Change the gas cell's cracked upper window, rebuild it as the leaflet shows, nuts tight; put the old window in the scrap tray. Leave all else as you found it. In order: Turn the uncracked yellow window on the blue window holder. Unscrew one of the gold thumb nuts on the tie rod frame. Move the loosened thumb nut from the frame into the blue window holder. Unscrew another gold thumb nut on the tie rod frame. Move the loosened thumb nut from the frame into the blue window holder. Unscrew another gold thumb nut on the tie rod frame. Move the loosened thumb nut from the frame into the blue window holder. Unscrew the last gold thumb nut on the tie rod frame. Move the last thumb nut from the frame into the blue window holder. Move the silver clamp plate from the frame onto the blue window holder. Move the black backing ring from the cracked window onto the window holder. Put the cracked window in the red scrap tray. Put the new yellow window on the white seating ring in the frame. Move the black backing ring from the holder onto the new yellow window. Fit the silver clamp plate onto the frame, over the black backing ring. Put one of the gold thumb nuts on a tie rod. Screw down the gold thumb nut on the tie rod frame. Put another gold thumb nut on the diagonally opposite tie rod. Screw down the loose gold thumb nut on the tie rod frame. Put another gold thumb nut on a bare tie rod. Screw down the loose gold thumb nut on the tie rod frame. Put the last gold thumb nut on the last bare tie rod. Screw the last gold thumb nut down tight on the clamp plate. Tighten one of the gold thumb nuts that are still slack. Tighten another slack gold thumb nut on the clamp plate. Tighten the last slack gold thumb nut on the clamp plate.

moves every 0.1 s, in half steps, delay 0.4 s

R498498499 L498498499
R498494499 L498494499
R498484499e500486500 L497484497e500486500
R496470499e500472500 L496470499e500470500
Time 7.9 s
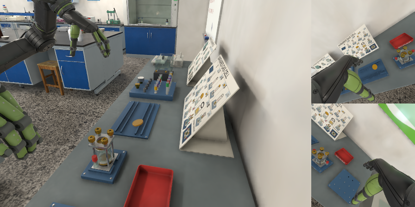C528 R442541301500600500600500500096t515488623i521606624m504606625r487607622l472604602e385527239 L441535409500600500400500501096t515512623i521394624m504394625r487393622l472396602e373531452

R496456499e500462500 L497456500e500460500
R497448497e500456503 L497448500e504456495
R498448499e500456503 L497448497e504456495
R498456499e502458501 L498454499e501458498
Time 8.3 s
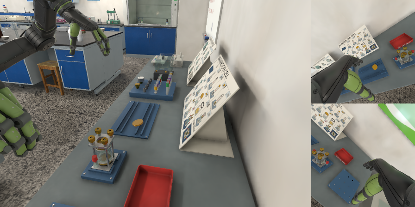C528 R442538301500600500600500500096t515488623i521606624m504606625r487607622l472604602e385524240 L441532408499600500400499501096t515512623i521394624m504394625r487393622l472396602e373527452

R498460499e500460500 L498458499e500458500
R497460500e500462500 L498458499e500460500
R496458499e500462500 L496458499e501462498
R496460499e500462500 L496458499e501462498
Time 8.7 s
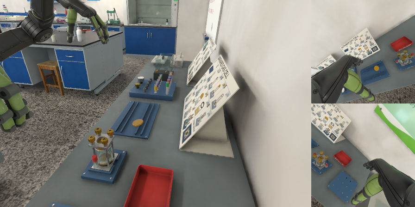C528 R442527301500600500600500500096t515488623i521606624m504606625r487607622l472604602e385514240 L441521409499600500400499501096t515512623i521394624m504394625r487393622l472396602e374518452

R497460497e500462500 L497460497e500462500
R498460499e503464500 L497460497e501462498
R498460499e503462500 L498460499e502462501
R497462500e501460498 L498460499e502460501
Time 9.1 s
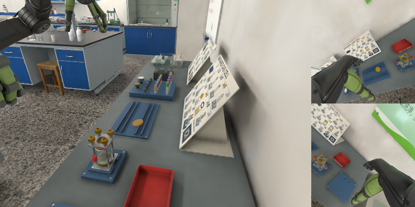C528 R442520301500600500600500500096t515488623i521606624m504606625r487607622l472604602e385508240 L441514409499600500400499501096t515512623i521394624m504394625r487393622l472396602e373511452

R496468499e501462496 L497466500e499464504
R497478497e500476497 L496478499e499476504
hold
hold
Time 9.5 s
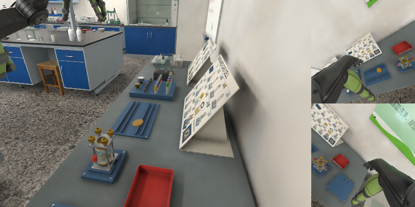C528 R442511301500600500600500500096t515488623i521606624m504606625r487607622l472604602e385497240 L441504408499600500400499501096t515512623i521394624m504394625r487393622l472396602e373500452

hold
hold
hold
L498498499 B500500498
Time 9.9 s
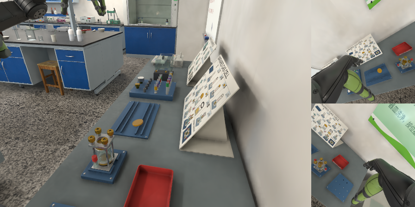C528 R442508301500600500600500500096t515488623i521606624m504606625r487607622l472604602e385494239 L441502409499600500400499501096t515512623i521394624m504394625r487393622l472396602e373497452

B502502488
B506504472
B509506457
B511508445
B513509437
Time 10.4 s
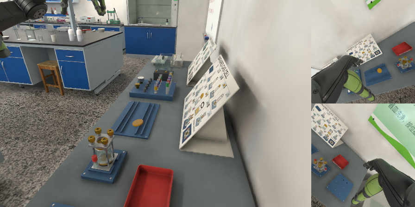C528 R442508301500600500600500499096t515488623i521606624m504606625r487607622l472604602e384494239 L442502408499600500400499501096t515512623i521394624m504394625r487393622l472396602e375497452

B514509432
B513509432
B512509435
B511508443
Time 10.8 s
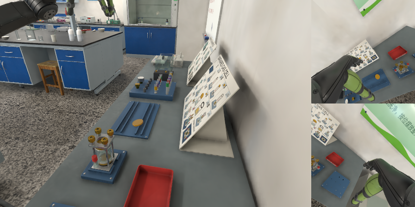C528 R439508286500600500599500485096t515488623i521606624m504606625r487607622l472604602e372494233 L455502392499600500401499515096t515512623i521394624m504394625r487393622l472396602e397497444

B509506455
B506504469
B503502484
L494496500
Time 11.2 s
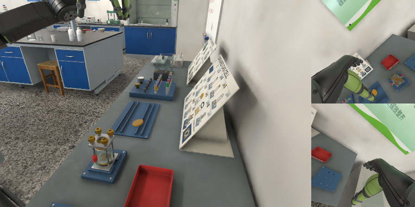C528 R432508266500600500594500465096t515488623i521606624m504606625r487607622l472604602e356494227 L469502367499600500406499535096t515512623i521394624m504394625r487393622l472396602e422497430

hold
hold
hold
hold
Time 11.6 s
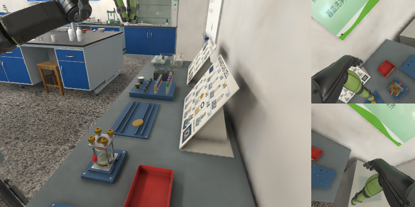C528 R428508259500600500591500458096t515488623i521606624m504606625r487607622l472604602e351494226 L473502356499600500409499542096t515512623i521394624m504394625r487393622l472396602e429497425

L498498499
Li499500500m500510500r500504501
Li497500500m500534493r500524499l501512505
R494496500 Li495500500m501555471r501558481l504543504
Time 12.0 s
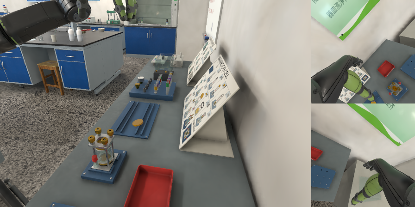C528 R428508259500600500591500458096t515488623i521606624m504606625r487607622l472604602e351494226 L472502357499600500409500542096t515512623i521394624m504394625r487393622l472396602e428497425

Li495500500m502549457r502559455l507563480
Lm502526462r503538450l506550456
Lr501511468l502522458
Lm500502493r501501489l500502477
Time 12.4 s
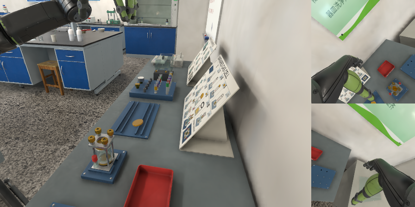C528 R428508259500600500591500458096t515488623i521606624m504606625r487607622l472604602e351494226 L472502357499600500409499542091t515512623i519394624m504418622r487410622l473403606e428497425

L497498500m500501495l500499492
Lm500500496r500499495
Lr500499496l501499498
Lr500500498
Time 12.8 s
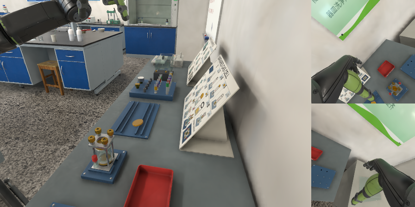C528 R428508259500600500591500458096t515488623i521606624m504606625r487607622l472604602e351494226 L472502357499600500409499542072t515512623i515395624m506456579r490461571l478462565e428497425

Lr500500499
hold
hold
hold
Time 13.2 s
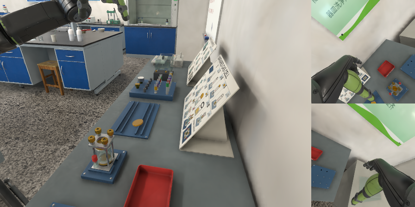C528 R428508259500600500591500458096t515488623i521606624m504606625r487607622l472604602e351494226 L472502357499600500409499542072t515512623i515395624m506456575r490460567l479461560e428497425

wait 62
L498516514501502498500t500492502i500514502
L501538530501506498500t500488501i500517498
L505562549501512498500t500489501i500515496
L509578563503520497500t500490498i500512486
L510592574504526498500t500491493i500505492
L510598577505532497500t500488486i500504492
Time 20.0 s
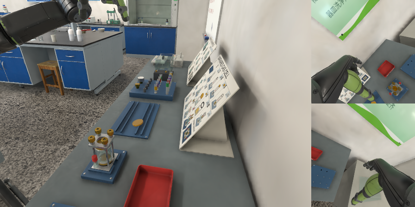C528 R428508259500600500591500458096t515488623i521606624m504606625r487607622l472604602e351494226 L472504359500600501410500543064t515508624i515403625m506456575r490460566l479461560e428501429

L509602579505540494500t500489494i500503501m500500499l500500499
L507600577505546494500t500484499i502515494m500500497r500500498l500500498
L507600577507552492500t500500498i500500498m500501500r499500500l500500499
L508602576508558491500t500499497i500501500m500501500r499500500
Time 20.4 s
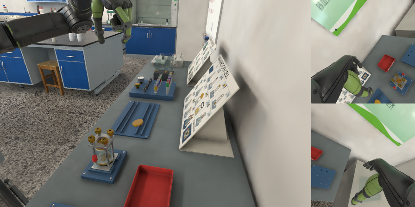C528 R428508259500600500591500458096t515488623i521606624m504606625r487607622l472604602e351494226 L475523373502600503418500557041t516493621i515418614m506456575r490460566l479461560e419514444

L508602576506562490500t500506494i499492501m500500501r500500501l500500501
L508602576505562488500
L508606570502556489500
L506610561502550489500
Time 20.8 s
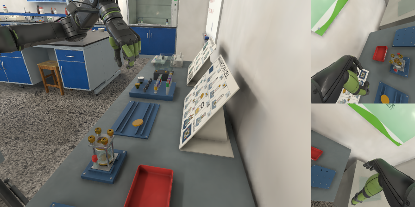C528 R428508259500600500591500458096t515488623i521606624m504606625r487607622l472604602e351494226 L477546391509599506444500583027t516482614i516425610m506457573r490460565l479461559e406522456

L503616548502544491500
L501622535501536493500
L500618521501528493500
L498608511500524494500e530516481
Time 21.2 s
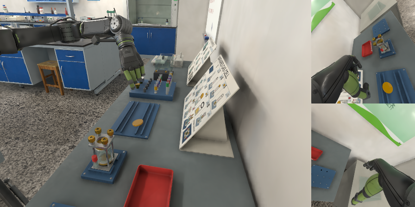C528 R428508259500600500591500458096t515488623i521606624m504606625r487607622l472604602e351494226 L479569407518598502484501599033t516486610i515420611m506457574r490460566l478461559e402524459

L497584503501516496500e528514480
L498554499501508496500
L496528499501504498500
hold
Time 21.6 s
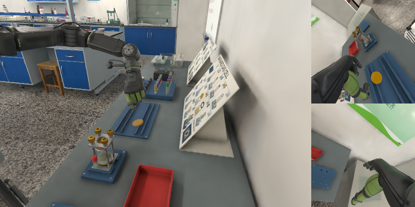C528 R428508259500600500591500458096t515488623i521606624m504606625r487607622l472604602e351494226 L480596413523597498509500600033t516487610i515420611m506456574r490460566l478461559e407528456

hold
hold
hold
hold
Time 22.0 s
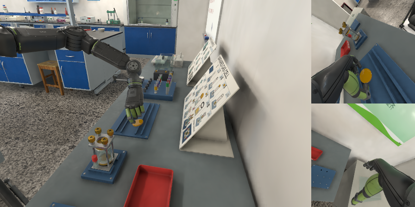C528 R428508259500600500591500458096t515488623i521606624m504606625r487607622l472604602e351494226 L480607414524597496515500599033t516487610i515420611m506456574r490460566l478461559e409530454

L497496497
L495494496
hold
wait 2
L500504497498502499500
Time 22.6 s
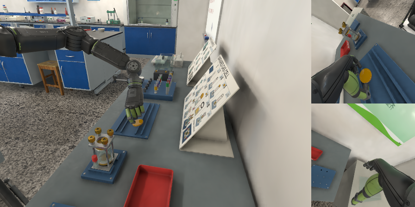C528 R428508259500600500591500458096t515488623i521606624m504606625r487607622l472604602e351494226 L480607413524597497515500599033t516487610i515420611m506456574r490460566l478461559e409530454

L504512495
L507516495
L505518494
L504516495
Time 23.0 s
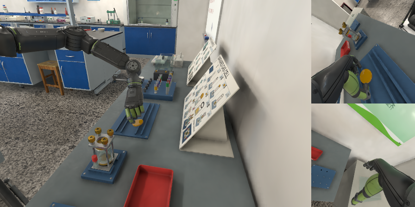C528 R428508259500600500591500458096t515488623i521606624m504606625r487607622l472604602e351494226 L480607413525597496516500599033t516487610i515420611m506456574r490460566l478461559e409530454

L501512496500502500500
L498508499
L497504500
hold
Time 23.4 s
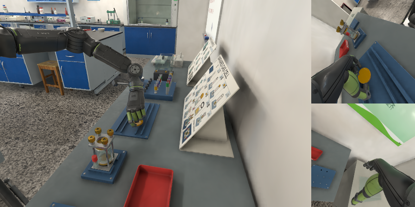C528 R428508259500600500591500458096t515488623i521606624m504606625r487607622l472604602e351494226 L482611412525597496516500599033t516487610i515420611m506456574r490460566l478461559e412532452

hold
hold
Lt501496497i501505497
hold
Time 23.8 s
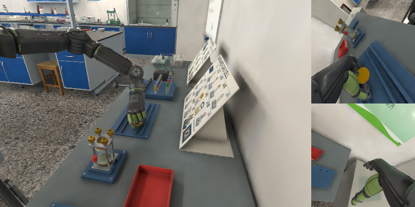C528 R428508259500600500591500458096t515488623i521606624m504606625r487607622l472604602e351494226 L482612412525597495517500599033t516486610i515420611m506456574r490460566l478461559e413532451

hold
Lt499500500i500500501
Lt499497500i500502500m500500498r500500498l500500498
Li500503500m500500497r500500497l501500497
Lm500500497
Lm500500497r500500497l501499497
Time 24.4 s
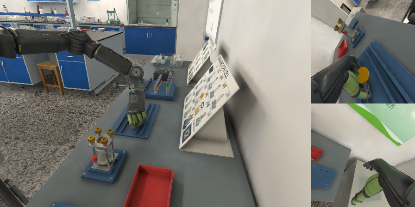C528 R428508259500600500591500458096t515488623i521606624m504606625r487607622l472604602e351494226 L482613412525597495517500599030t517484607i516423608m506456574r490460566l478461559e413533451

Lm500500497r500500497
Lm500500497l500500498
Lm500500497r500500497l500500498
L498492499
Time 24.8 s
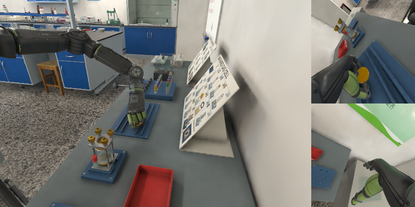C528 R428508259500600500591500458096t515488623i521606624m504606625r487607622l472604602e351494226 L482613412525597495517500599029t516484608i516423609m506456570r490460563l479461556e413533451

L498486499i500503499m500500497r500499498l500499498
L497480500
L496478499
L497478500m500499499r500499499
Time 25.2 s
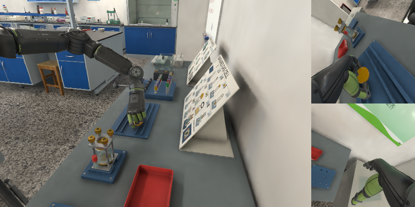C528 R428508259500600500591500458096t515488623i521606624m504606625r487607622l472604602e351494226 L482612412525597495517500599029t516484608i516423609m506456567r490460559l479460553e413532451

L497478500
L498482499
hold
hold
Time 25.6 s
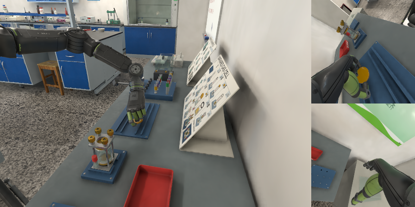C528 R428508259500600500591500458096t515488623i521606624m504606625r487607622l472604602e351494226 L482609412525597496517500599029t516484608i516423609m506456564r490459558l478459552e412531452

L496496499
hold
hold
hold
L505498504500474503500
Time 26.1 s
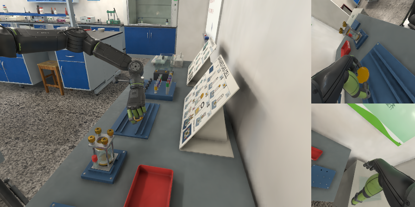C528 R428508259500600500591500458096t515488623i521606624m504606625r487607622l472604602e351494226 L482607412525597495517500599030t516484608i516423609m506455564r490459558l478459552e411531452

L512500508501446508500
L511500509498428511500
L511496509495420512500
L509494508495420512500
L509494505495430509500
